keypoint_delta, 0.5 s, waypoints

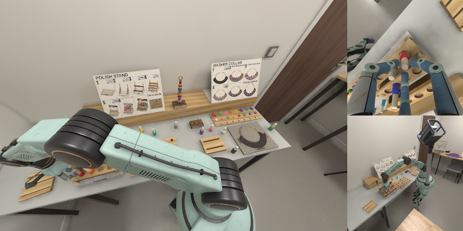R -501 616 176, -1 100 7, -49 -7 87, 28, tips 0 -23 146, 19 11 146, -19 11 146. Base. Head -43 49. Camera 1557, 0 75 66, 100 0 0

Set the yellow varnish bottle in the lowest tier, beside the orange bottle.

R664444568496500487504501502t500500500i501500500m499500500 B500500500 E501500
